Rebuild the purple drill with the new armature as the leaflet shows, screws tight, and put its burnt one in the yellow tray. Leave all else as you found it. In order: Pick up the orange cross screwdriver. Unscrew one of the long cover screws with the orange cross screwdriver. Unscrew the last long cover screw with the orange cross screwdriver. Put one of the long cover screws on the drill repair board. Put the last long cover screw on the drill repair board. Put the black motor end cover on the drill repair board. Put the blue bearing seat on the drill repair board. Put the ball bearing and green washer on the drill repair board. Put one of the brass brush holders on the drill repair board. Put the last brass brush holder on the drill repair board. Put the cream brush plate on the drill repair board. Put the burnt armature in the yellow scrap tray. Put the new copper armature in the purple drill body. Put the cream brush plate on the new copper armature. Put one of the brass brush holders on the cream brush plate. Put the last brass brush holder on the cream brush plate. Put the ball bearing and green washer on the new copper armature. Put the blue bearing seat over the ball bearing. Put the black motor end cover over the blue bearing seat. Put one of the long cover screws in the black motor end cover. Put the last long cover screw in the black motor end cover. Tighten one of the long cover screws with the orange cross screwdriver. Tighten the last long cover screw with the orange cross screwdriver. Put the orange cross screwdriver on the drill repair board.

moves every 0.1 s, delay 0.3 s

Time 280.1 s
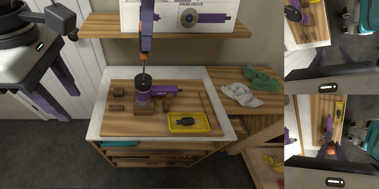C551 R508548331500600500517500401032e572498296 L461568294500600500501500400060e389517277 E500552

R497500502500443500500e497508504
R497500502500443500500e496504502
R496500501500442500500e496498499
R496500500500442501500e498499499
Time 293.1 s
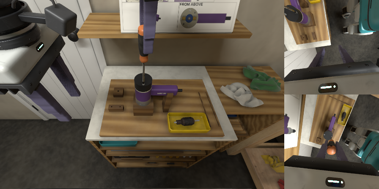C551 R507551330500600500498500400032e572496295 L461568294500600500501500400060e389517278 E500552

hold
R500501500500503499500
hold
hold
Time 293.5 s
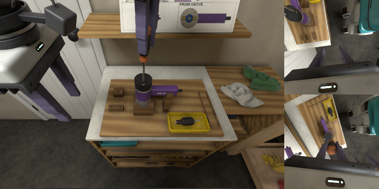C551 R507551330500600500452500412032e572493293 L461568294500600500501500400060e389517278 E500552

R500501499500521500500
R499501499500541500500e498492494
R498501499500548499500
R498501499500546499500
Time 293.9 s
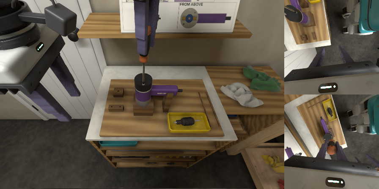C551 R507551329500600500441500419032e572493293 L461568294500600500501500400060e389517278 E500552

R499501500500529500500e498493495
R501501500500510500500
R501501500500496500500
R501500501500489499500
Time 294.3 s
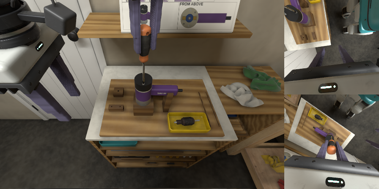C551 R506551329500600500406500465032e571489290 L461568294500600500501500400060e390517278 E500552

R501496501499490499500
R501492501500492500500
R501492504500478500500
R501495507500459500500e499507505
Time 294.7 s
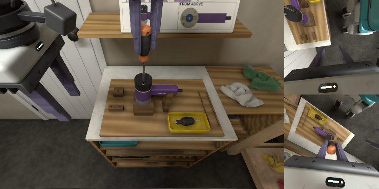C551 R507550329500600499411500455032e571490291 L461568294500600500501500400060e389517277 E500552

R502499509500451500500e499508506
R502498510501450500500e499510506
R501498510500450500500e497511506
R500498510500450500500e495509506
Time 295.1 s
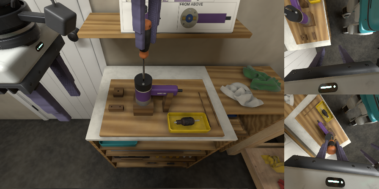C551 R507548331500600499445500416032e570492292 L461568294500600500501500400060e389517277 E500552

R499499511500449500500e494509505
R499499511501449500500e494509505
R499500510501450500500e494508504
R498500509500450500500e493507503
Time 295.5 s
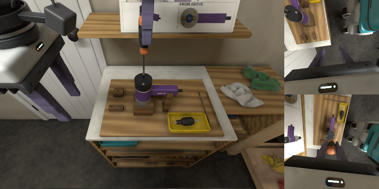C551 R507547336500600499520499402032e568497295 L461568294500600500501500400060e389517277 E500552

R497500509500449500500e492507503
R497500509500449500500e492506502
R497500509500450500500e492506502
R497500508500450500500e492506501
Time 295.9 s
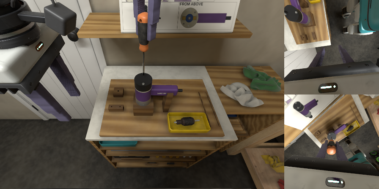C551 R507547340500600500583500445032e564500297 L461568294500600500501500400060e389517277 E500552

R497501507500449500500e493506501
R497501506500453501500e495505501
R499500504501472501500
R500500501501491500500
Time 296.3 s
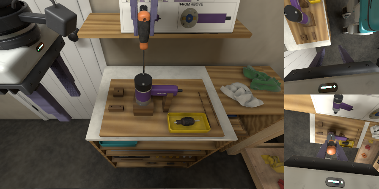C551 R505548344500600499598500519032e560503298 L461568294500600500501500400060e389517277 E500552

hold
hold
hold
R500504501
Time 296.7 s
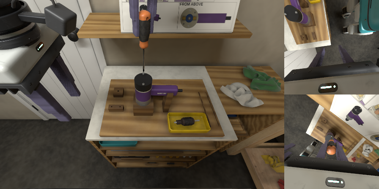C551 R505548345500600500590500543032e559504299 L461568294500600500501500400060e389517278 E500552

R501508501499504500500
R502507501499524500500
R503503501500546500500
R504501500500556500500e504495498
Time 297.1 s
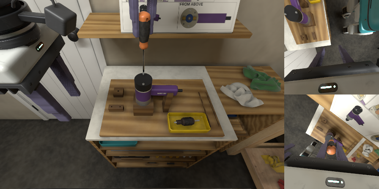C551 R505550345500600500591500541032e560504299 L461568294500600500501500400060e389517278 E500552

R504501500500557500500e504493498
R503501499500557499500e504495498
R502501498500558499500
R502501498500558499500e504495496
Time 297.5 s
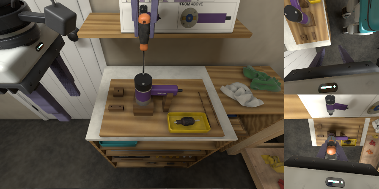C551 R506550345499600500593501464032e562503299 L461568294500600500501500400060e389517278 E500552

R502501497500557500500
R501501497500557500500
R500501497500557500500e501493497
R499501497499558500500
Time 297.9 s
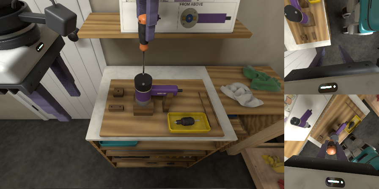C551 R507550344500600500531500405032e564501298 L461568294500600500501500400060e389517278 E500552

R499501497500558500500e499492497
R498501498500557500500
R498501498500557500500e498493497
R497501499500557500500
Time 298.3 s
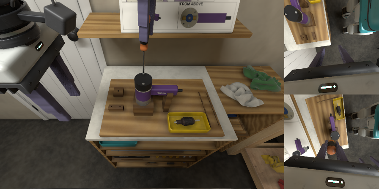C551 R507550343500600500445500416032e564498296 L461568294500600500501500400060e389517278 E500552

R496502500500557500500e494492495
R496502501500558500500e493492495
R496502501500558500500e493494496
R497502502500557500500e493494496
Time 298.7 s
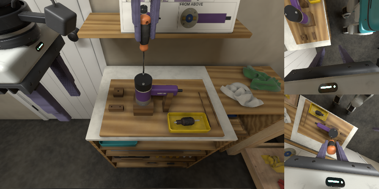C551 R506550342500600500401500489032e563495294 L461568294500600500501500400060e389517278 E500552

R497502502500557500500
R498502503500557500500
R498501503500553500500e492494496
R499497502500533500500
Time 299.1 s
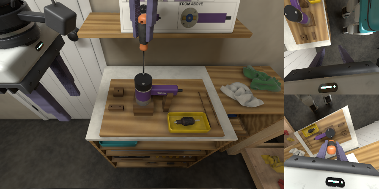C551 R505550342500600500429500570032e560492292 L461568294500600500501500400060e389517278 E500552

R500493501500507499500
R501493499501477500500
R501497497500453500500
R503499497500444500500e506504504
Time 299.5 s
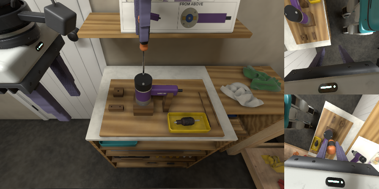C551 R504549343500600499471501596032e557490291 L461568294500600500501500400060e389517277 E500552

R502500498500443500500
R503499499500443500500e506505504
R504500499500443500500
R503500500500443500500e505506504
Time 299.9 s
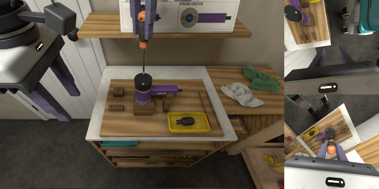C551 R505548342500600500411500546032e560492292 L461568294500600500501500400060e389517277 E500552

R503500501500443500500
R503500501500443499500e502506504
R503500502500443499500
R502500503500443500500e501506503
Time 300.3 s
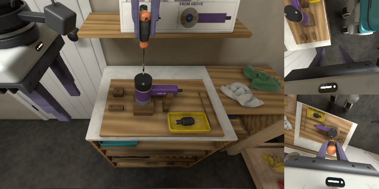C551 R506548342499600500408499460032e563495295 L461568294500600500501500400060e389517277 E500552

R501500503500443500500
R501500503500443500500
R500500503500442500500e499506503
R499500504500442500500
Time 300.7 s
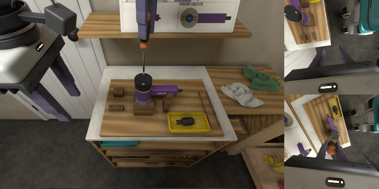C551 R507548343500600500472500404032e563498296 L461568294500600500501500400060e389517277 E500552

R498500503501443500500e497504502
R498500502501443500500
R498499502500442500500
R497500502500443500500e495504501
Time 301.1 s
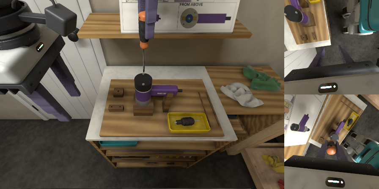C551 R507548345500600500557500418032e562501298 L461568294500600500501500400060e389517277 E500552

R496500501500443500500
R496499500500442500500e497502500
R497500499500446501500e499502502
R498500500500467501500
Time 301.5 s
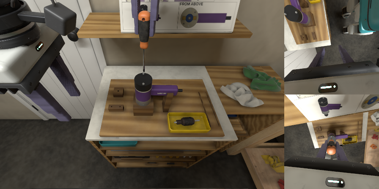C551 R506548345500600500600500493032e560503298 L461568294500600500501500400060e389517277 E500552

hold
hold
hold
R500505500500500499500
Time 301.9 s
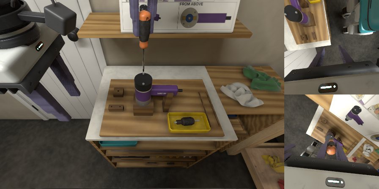C551 R505548345499600500590501543032e559504299 L461568294500600500501500400060e389517277 E500552

R501509500500503499500
R502507501500524500500
R504503501500547500500e504497499
R504503501500556500500e504495499
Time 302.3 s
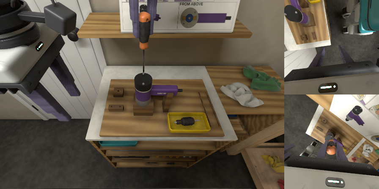C551 R505550345500600500591500541032e560505299 L461568294500600500501500400060e389517278 E500552

R504503500500558499500e505496498
R504503499500558499500e505496498
R504503498500558499500e506496498
R503503498500558499500e505496498
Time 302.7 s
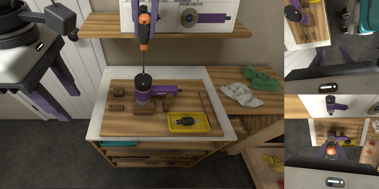C551 R506550345500600500593500464032e562503299 L461568294500600500501500400060e389517278 E500552

R502503497500558499500
R502503497500558499500e503495497
R501503497500558500500
R500503497500558500500e502492496
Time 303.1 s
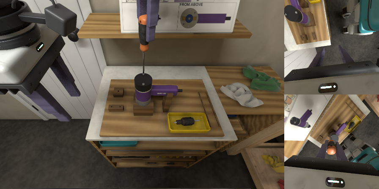C551 R507550344500600500531500405032e564501298 L461568294500600500501500400060e389517278 E500552

R499503497499558499500
R498503497499558499500
R498503498500558499500e497493496
R497503498500558499500
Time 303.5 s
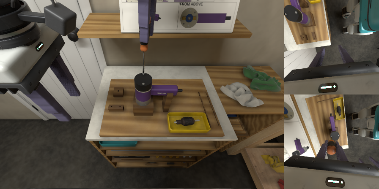C551 R507550343499600500446500416032e565498296 L461568294500600500501500400060e389517278 E500552

R497503499500559499500e494492496
R497503500499559499500
R497503501499558500500e492494496
R497503501500558499500
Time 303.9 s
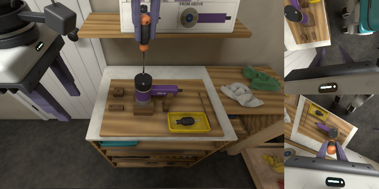C551 R506550342500600500401500489032e563495294 L461568294500600500501500400060e389517278 E500552

R497503502500558499500
R498503503499558499500e491495495
R499502503499554500500
R499499502500533499500
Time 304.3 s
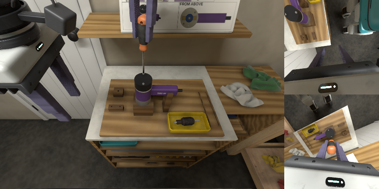C551 R504550342500600500429500570032e560492293 L461568294500600500501500400060e390517278 E500552

R500495500500507499500
R501494498500478500500
R502496497500454500500e506501501
R503499497500444500500e507502502
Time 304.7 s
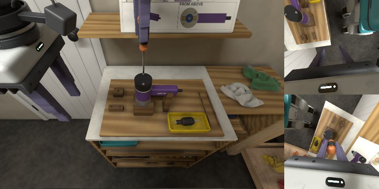C551 R504549343500600500470500595032e557491291 L461568294500600500501500400060e390517277 E500552

R503500498500443500500
R504500498499443500500
R504500499499443500500e506506504
R504500500500443500500e505504503
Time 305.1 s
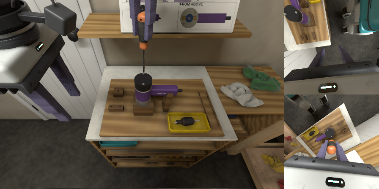C551 R505549342500600500411500546032e561492293 L461568294500600500501500400060e389517278 E500552

R503500501500443500500e504505502
R503500502500443500500
R503499503500443500500
R503500503500443500500e502507504
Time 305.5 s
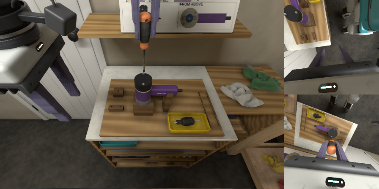C551 R507549342500600499408500460032e563495294 L461568294500600500501500400060e389517278 E500552

R502500503500443500500
R501500504501443500500
R500500504500442500500e498505502
R499500504500442500500e496503501
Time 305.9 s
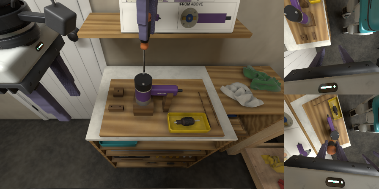C551 R508549343500600499472499404032e564499297 L461568294500600500501500400060e389517277 E500552

R498500503500443500500e496505502
R497500503501443500500
R497500503501442500500
R497500502500442500500e494504501
